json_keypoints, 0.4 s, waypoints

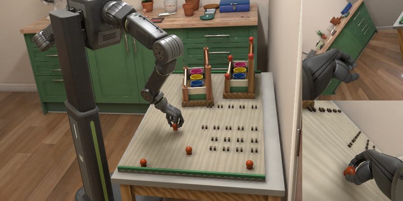R 186 -389 50, 0 0 -100, 69 -73 0, 21, tips 13 23 104, 20 56 105, 5 56 105, -8 35 48, -18 34 44. L 240 495 249, -1 3 -100, -90 -43 -1, 16, tips 12 -25 105, 20 -53 106, 5 -54 105, -8 -34 56, -18 -33 50. Base. Camera -662 -1671 910, 45 79 -43, 84 -54 -10
{"right": {"points": [186.0, -388.9, 170.1, 172.2, -374.5, 50.0, 200.2, -404.0, 50.2], "thumb": [12.6, 22.7, 104.2], "index": [19.6, 55.6, 105.4], "middle": [5.2, 56.4, 104.8], "ring": [-8.2, 35.0, 48.2], "little": [-18.0, 34.1, 43.6]}, "left": {"points": [241.0, 491.2, 368.5, 224.1, 487.1, 248.5, 256.1, 502.4, 248.7], "thumb": [12.2, -25.3, 104.5], "index": [19.7, -53.3, 105.6], "middle": [5.0, -53.6, 105.2], "ring": [-8.3, -33.6, 55.8], "little": [-18.1, -32.9, 50.5]}, "base": [0.0, 0.0, 0.000]}

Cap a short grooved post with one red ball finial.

{"right": {"points": [184.9, -389.7, 201.0, 177.3, -379.7, 81.0, 195.5, -398.6, 81.1], "thumb": [14.6, 43.6, 97.1], "index": [18.1, 44.8, 102.3], "middle": [5.0, 45.7, 100.8], "ring": [-8.2, 35.1, 48.1], "little": [-17.7, 34.2, 43.4]}, "left": {"points": [241.4, 491.1, 368.5, 224.4, 487.0, 248.5, 256.5, 502.2, 248.7], "thumb": [12.3, -25.3, 104.7], "index": [19.7, -53.2, 105.7], "middle": [4.3, -53.7, 105.2], "ring": [-8.2, -33.8, 55.2], "little": [-18.0, -32.6, 50.0]}, "base": [0.0, -0.1, 0.000]}
